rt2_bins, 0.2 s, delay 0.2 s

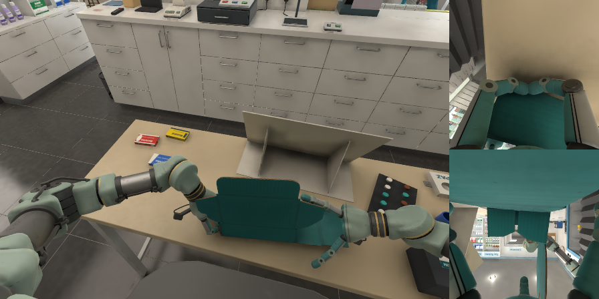R 439 -141 84, 6 91 -42, -85 27 46, 142, tips 0 -109 127, 95 55 129, -95 55 129. L 403 95 12, -10 -51 -85, 52 70 -48, 9, tips 0 14 128, 5 3 130, -14 -11 132. Base. Camera 104 18 668, 68 16 -71, 23 -97 0

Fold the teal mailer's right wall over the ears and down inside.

0 129 123 129 128 128 128 0 128 128 128 128 128 128 128 128 128 127 128 125 136 124 124 255 128 128 128 128 128 127 129 129 128 128 128 128
